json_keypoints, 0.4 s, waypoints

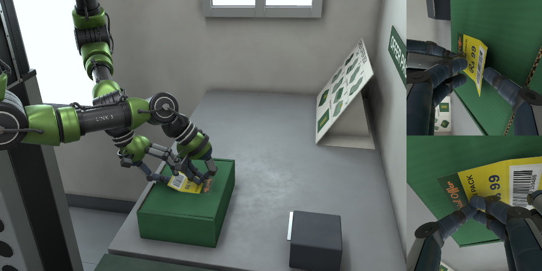R 418 53 102, 3 26 -97, -99 15 0, 0, tips 0 -5 144, 12 3 144, -12 4 146. L 341 42 114, 82 1 -57, -57 0 -82, 20, tips 0 20 147, 12 -17 147, -12 -17 146. Base. Camera 677 -841 724, -23 85 -47, 97 24 -5
{"right": {"points": [414.3, 22.3, 218.4, 428.4, 51.5, 102.5, 408.6, 54.4, 102.5], "thumb": [0.0, -5.3, 143.8], "index": [11.5, 3.1, 144.4], "middle": [-11.5, 4.1, 145.6]}, "left": {"points": [242.1, 39.9, 182.3, 329.7, 41.6, 97.9, 352.1, 41.7, 130.5], "thumb": [0.0, 19.8, 146.7], "index": [11.5, -16.9, 146.7], "middle": [-11.5, -16.8, 146.5]}, "base": [0.0, 0.0, 0.000]}

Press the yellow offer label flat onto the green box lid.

{"right": {"points": [414.0, 21.0, 213.0, 428.0, 50.5, 97.1, 408.2, 53.4, 97.2], "thumb": [0.0, -4.2, 143.9], "index": [11.5, 3.7, 146.2], "middle": [-11.5, 3.5, 146.0]}, "left": {"points": [225.8, 39.8, 186.6, 313.8, 41.3, 102.9, 334.7, 41.5, 133.0], "thumb": [0.0, 17.2, 144.6], "index": [11.5, -16.9, 145.9], "middle": [-11.5, -16.6, 146.6]}, "base": [-0.2, 0.0, 0.000]}
